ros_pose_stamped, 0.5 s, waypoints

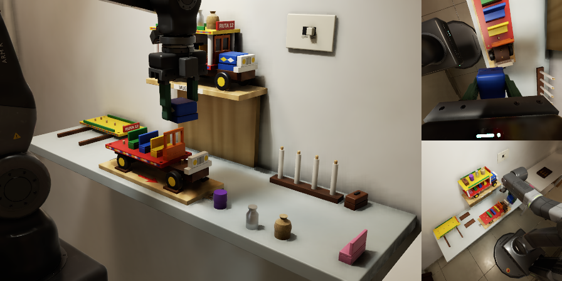R 364 -133 999, 1 0 -100, 98 -19 1, 52. Base. Camera -253 -732 1222, 73 61 -32, 64 -77 1
pose: {position: {x: 0.3643, y: -0.1326, z: 0.9994}, orientation: {x: 0.770, y: 0.638, z: 0.001, w: 0.004}}
gripper: {position: 0.0517}
base: {forward: 0.0000, left: 0.0000, turn_left: 0.000}

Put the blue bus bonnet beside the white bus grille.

pose: {position: {x: 0.4022, y: -0.1023, z: 0.9817}, orientation: {x: 0.718, y: 0.696, z: 0.003, w: -0.003}}
gripper: {position: 0.0416}
base: {forward: 0.0001, left: -0.0001, turn_left: 0.000}
